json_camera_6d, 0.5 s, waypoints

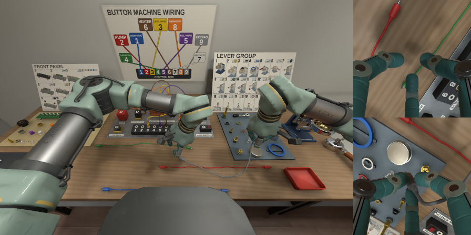R 322 93 497, 24 65 72, -97 16 18, 10, tips 0 -14 147, 11 6 148, -11 6 147. L -7 122 526, -26 62 74, -85 -51 12, 25, tips 0 20 147, 17 -10 147, -18 -10 147. Base. Head 0 42. Camera 550, 0 -74 -68
{"right": {"position": [0.322, 0.093, 0.497], "rotation": [-0.009, 0.740, -0.673, -0.971, 0.156, 0.184], "gripper": 0.010, "thumb": [0.000, -0.014, 0.147], "index": [0.011, 0.006, 0.148], "middle": [-0.011, 0.006, 0.147]}, "left": {"position": [-0.007, 0.122, 0.526], "rotation": [-0.452, 0.602, -0.659, -0.853, -0.508, 0.121], "gripper": 0.025, "thumb": [0.000, 0.020, 0.147], "index": [0.017, -0.010, 0.147], "middle": [-0.018, -0.010, 0.147]}, "base": [0.000, 0.000, 0.000], "head": [-0.001, 0.741]}

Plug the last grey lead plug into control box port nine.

{"right": {"position": [0.319, 0.096, 0.494], "rotation": [0.003, 0.678, -0.735, -0.956, 0.217, 0.196], "gripper": 0.000, "thumb": [0.000, -0.013, 0.146], "index": [0.008, 0.004, 0.146], "middle": [-0.008, 0.004, 0.146]}, "left": {"position": [0.044, 0.152, 0.550], "rotation": [-0.496, 0.591, -0.636, -0.832, -0.533, 0.154], "gripper": 0.025, "thumb": [0.000, 0.020, 0.147], "index": [0.018, -0.011, 0.147], "middle": [-0.018, -0.011, 0.147]}, "base": [0.000, 0.000, 0.000], "head": [-0.001, 0.741]}
